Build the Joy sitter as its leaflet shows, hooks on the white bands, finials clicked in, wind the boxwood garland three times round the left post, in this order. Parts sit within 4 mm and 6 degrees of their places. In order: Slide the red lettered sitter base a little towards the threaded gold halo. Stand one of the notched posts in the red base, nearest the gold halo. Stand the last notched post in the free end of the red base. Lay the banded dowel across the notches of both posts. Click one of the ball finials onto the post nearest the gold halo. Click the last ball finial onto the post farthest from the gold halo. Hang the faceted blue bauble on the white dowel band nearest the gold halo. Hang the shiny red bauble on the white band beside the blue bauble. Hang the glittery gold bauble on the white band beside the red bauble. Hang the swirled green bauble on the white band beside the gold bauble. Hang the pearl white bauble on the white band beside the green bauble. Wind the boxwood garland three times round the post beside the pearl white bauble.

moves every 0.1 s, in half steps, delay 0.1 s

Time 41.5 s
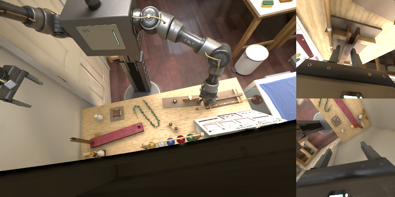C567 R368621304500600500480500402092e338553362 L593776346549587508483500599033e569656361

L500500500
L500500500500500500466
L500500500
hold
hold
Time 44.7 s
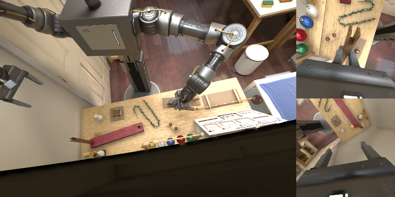C567 R368621304500600500480500402092e338553362 L509724317462592493482500598018e574636364

L391470451493494536500
L391470449491494536500
L391472449491492536500
L391474447491492536500e477520461
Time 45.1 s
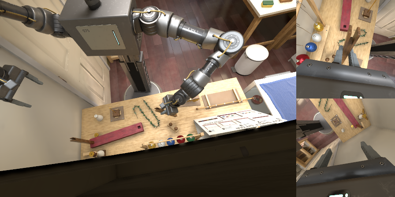C567 R368621304500600500480500402092e338553362 L490719309444582488479500598018e571638358

L391476445491492536500e471524455
L393478443489492536500
L393482443489492538500
L395490443489492534500
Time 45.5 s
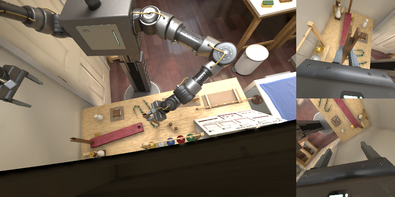C567 R368621304500600500480500402092e337553362 L468714298426565480474500597018e565643349

L403504446491494528500
L425518456494494518500
L459536475
L488534490
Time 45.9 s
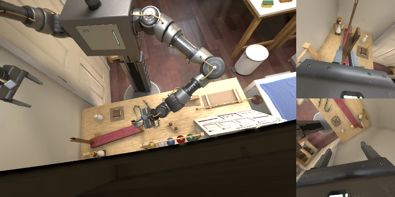C567 R368621304500600500480500402092e337553362 L450715288417550475471500596018e556653340

L500520498
L502506502500500500500
hold
hold
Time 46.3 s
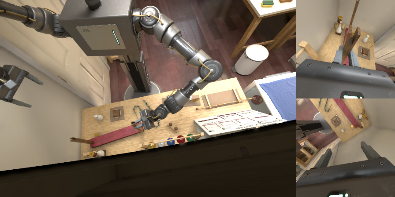C567 R368621304500600500480500402092e338553362 L450719288417550475471500596018e554657339

hold
L496500504
L494500508
L494500510
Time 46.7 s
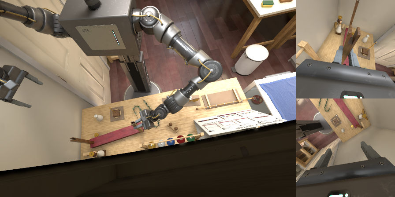C567 R368621304500600500480500402092e337553362 L449719288417550475471500596018e554657339

L494500512
L494500512
L494500510
L494500510
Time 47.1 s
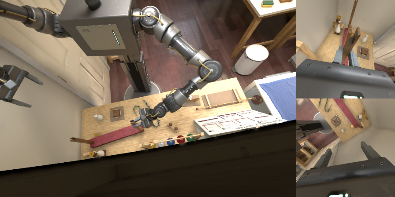C567 R368621304500600500480500402092e337553362 L448719291417550475471500596018e554657340

L492500510
L492500512
L492500512
L494500510
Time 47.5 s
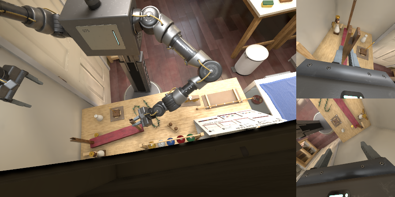C567 R368621304500600500480500402092e337553362 L446719293417550475471500596018e553658340

L494500510e498496496
L494498510
L492498510
L492500510
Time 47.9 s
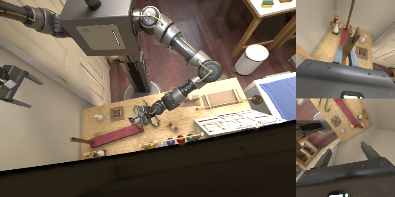C567 R368621304500600500480500402092e338553362 L445719295417550475471500596018e553658339

L494502510
L496504506
L498508504
L500510502
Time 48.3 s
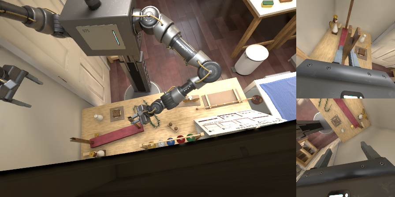C567 R368621304500600500480500402092e338553362 L444720296417550474471500596018e553658339

L500510500
L500510500
L500510500
L500510502502500502500
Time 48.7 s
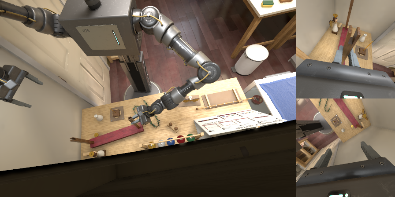C567 R368621304500600500480500402092e338553362 L444722296417550474471501596018e553660339

L500510500
L500512502
L500512502
L498510502
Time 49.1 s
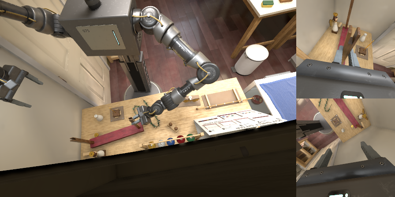C567 R368621304500600500480500402092e338553362 L444724296417550474471500596018e552661340

L498510502
L500510502
L500510500
L500510500
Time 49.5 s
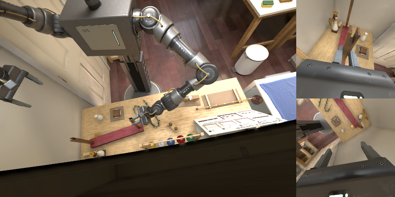C567 R368621304500600500480500402092e338553362 L444727296417550474471500596018e552662340

L500510502
L500506502
hold
hold
L500504500500500500515
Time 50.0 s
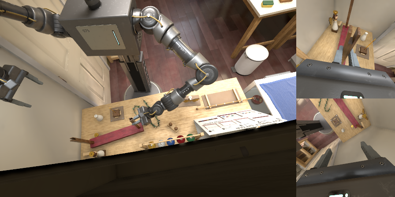C567 R368621304500600500480500402092e338553362 L444728296417550474471500596018e551663340

hold
hold
hold
hold
L500498500
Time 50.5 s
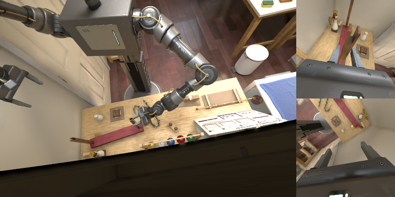C567 R368621304500600500480500402092e338553362 L444728296417550474471500596033e551664340

hold
hold
hold
hold
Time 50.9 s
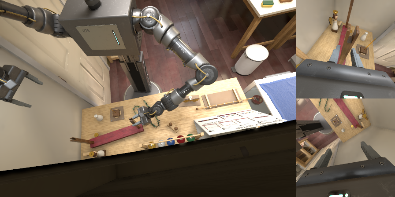C567 R368621304500600500480500402092e338553362 L444728296417550474471500596033e551664340

L510494504
L528482509
L542474513
L542474515
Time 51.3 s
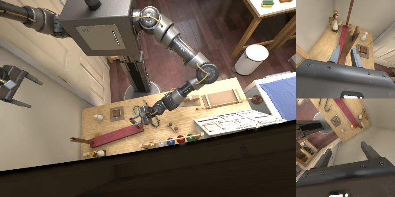C567 R368621304500600500480500402092e338553362 L446727297417550474470500596033e553662341

L532482511
L514490504
hold
hold
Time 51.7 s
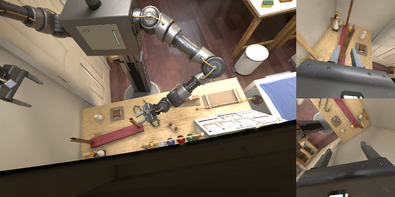C567 R368621304500600500480500402092e338553362 L453723299417550474470500596033e558658346

hold
hold
hold
L522494507510492496492
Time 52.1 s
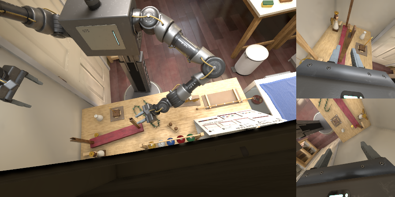C567 R368621304500600500480500402092e338553362 L453723299417550474471500596033e558658345

L542492511518484492500
L558492513524478491500
L564498514526474491500
L570502514526472491500
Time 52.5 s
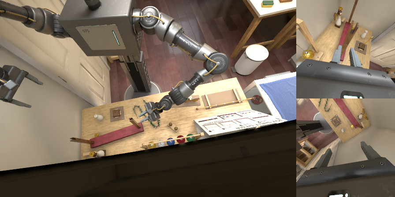C567 R368621304500600500480500402092e338553362 L460722300422556472462492592025e562655349

L572506514526470491500e527468533
L570510514526470491500
L568512514524470493500
L568514514524470493500
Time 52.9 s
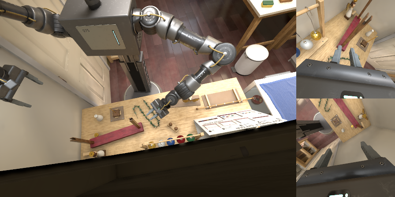C567 R368621304500600500480500402092e337553362 L474723303432566468443479579025e568648356

L570514514522468493500
L570514514522468493500
L570516514522466493500
L568516514520466494500
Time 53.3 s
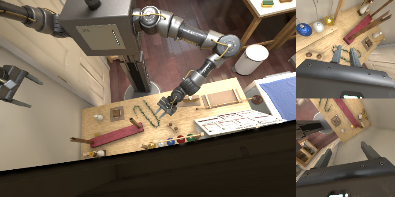C567 R368621304500600500480500402092e337553362 L488726306442574466426470560025e572645363

L568518514520466494500
L566518514518466494500
L568518514518466494500
L568516514518466494500
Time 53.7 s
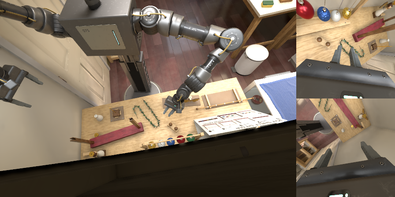C567 R368621304500600500480500402092e337553362 L502729308454581464413467536025e575643369

L568518514518464494500
L566518514518464496500
L566518516516464496500
L568518516516464496500
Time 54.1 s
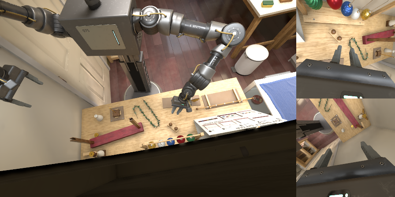C567 R368621304500600500480500402092e337553362 L515733311465587465406466509025e577641374

L570520516516464494500
L568520516514464496500
L568520518514462496500
L568520518514462496500
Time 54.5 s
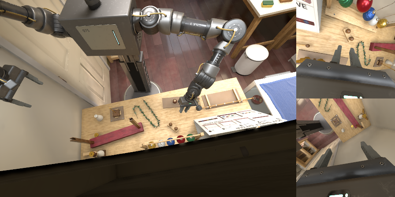C567 R368621304500600500480500402092e337553362 L529737314476591467407469482025e578639378

L568520516514464494500
L568520518512464494500
L570520518512462494500
L570522520512462494500
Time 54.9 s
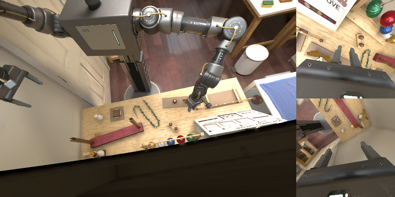C567 R368621304500600500480500402092e337553362 L545741318488595472416476452025e579638381

L570520520512462494500
L572522520510462494500
L572522520510462494500
L572522520510462494500
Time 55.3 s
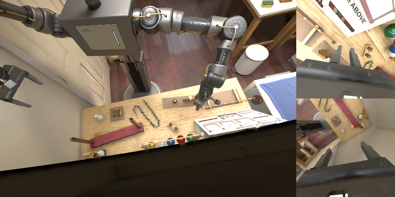C567 R368621304500600500480500402092e337553362 L557745321497597477429482432025e579639381

L570522520508462492500
L574522522508462492500
L573524524508462492500
L574524522508462490500e496506484
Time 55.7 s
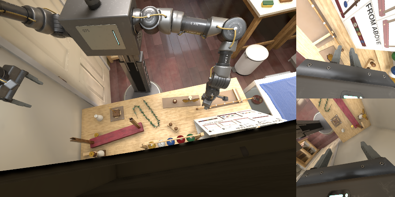C567 R368621304500600500480500402092e337553362 L572750325507598484449490415025e579640381

L573524524506462490500e495508478
L576522522506462488500e494510482
L575524526506462488500e494516486
L573526526504462486500e492520480
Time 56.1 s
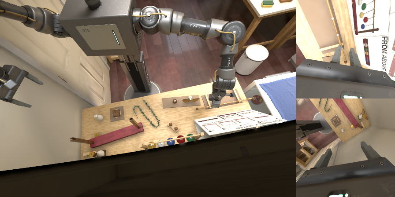C567 R368621304500600500480500402092e337553362 L587755330517598492473497404025e578641378

L575526526502464486500
L577528526502464484500
L571528526502464484500
L557528523500468486500
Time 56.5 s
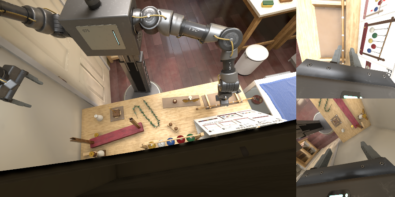C567 R368621304500600500480500402092e338553362 L603761335527596500499501400025e576646374

L542524517498476488500
L524514511
L508504504500496498500
hold
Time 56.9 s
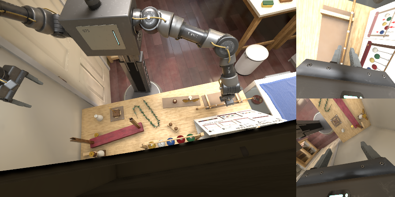C567 R368621304500600500480500402092e337553362 L612765338534594505516500401025e574651370

hold
hold
L498528498
L498556496
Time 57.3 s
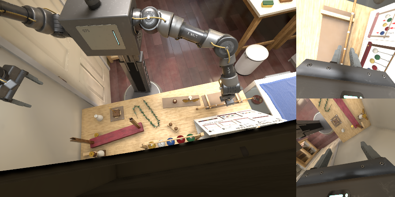C567 R368621304500600500480500402092e338553362 L612765339533594506516500401025e574651370

L498564498
L500552498
L500530500
hold
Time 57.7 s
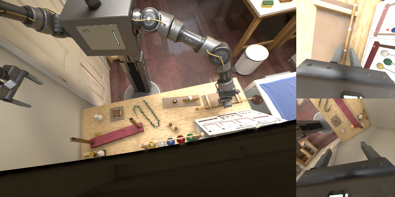C567 R368621304500600500480500402092e337553362 L612777338533594506516500401025e569660365

hold
hold
hold
L500500500500500500474
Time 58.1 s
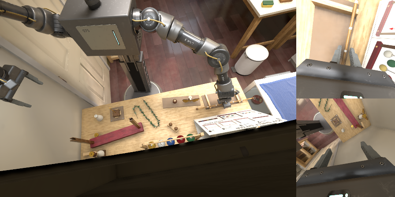C567 R368621304500600500480500402092e338553362 L612778338533594506516500401025e569662365

hold
hold
hold
hold
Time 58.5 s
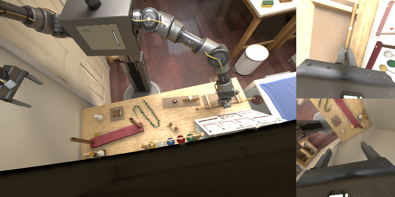C567 R368621304500600500480500402092e338553362 L612778338533594506516500401007e569662365

hold
hold
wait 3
L498482500
L498454500500504500500
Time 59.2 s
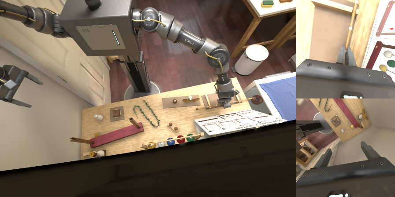C567 R368621304500600500480500402092e338553362 L612778338533594506516500401006e569662365

L486424496502514502500
L468406493504526504500
L448400489504536506500
L434402486506540506500
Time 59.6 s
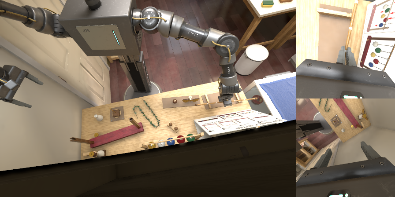C567 R368621304500600500480500402092e338553362 L608762337533594503504502400006e575650371

L426406482506540506500
L422412480506540506500
L418416480504540506500
L416418480504542506500
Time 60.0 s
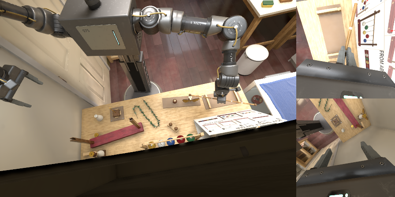C567 R368621304500600500480500402092e338553362 L593744334529596497476504403006e579638382

L413420478504542504500
L411422478504542504500
L409426478504540504500
L407426476504540504500
